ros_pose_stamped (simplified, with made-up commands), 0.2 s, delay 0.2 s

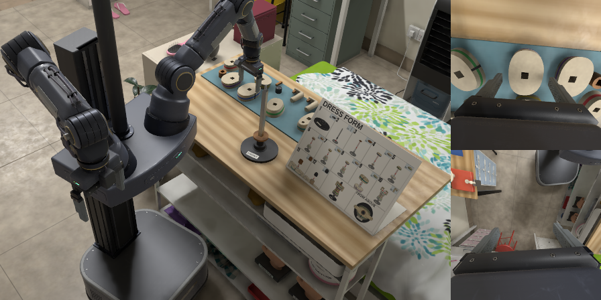R 323 -398 433, 0 0 -100, 0 100 0, 110. L 91 666 69, 0 0 -100, -97 25 0, 95. Base. Camera 980 -887 1320, -40 62 -68, 83 56 3
right_pose: {position: {x: 0.3227, y: -0.3982, z: 0.4331}, orientation: {x: 0.000, y: -1.000, z: 0.000, w: 0.001}}
right_gripper: {position: 0.1100}
left_pose: {position: {x: 0.0914, y: 0.6657, z: 0.0691}, orientation: {x: 0.614, y: -0.789, z: -0.002, w: 0.000}}
left_gripper: {position: 0.0948}
base: {forward: 0.0000, left: 0.0000, turn_left: 0.000}

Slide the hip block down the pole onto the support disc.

right_pose: {position: {x: 0.3228, y: -0.3982, z: 0.4331}, orientation: {x: 0.000, y: -1.000, z: -0.001, w: 0.000}}
left_pose: {position: {x: 0.0914, y: 0.6654, z: 0.0324}, orientation: {x: 0.614, y: -0.789, z: -0.001, w: -0.003}}
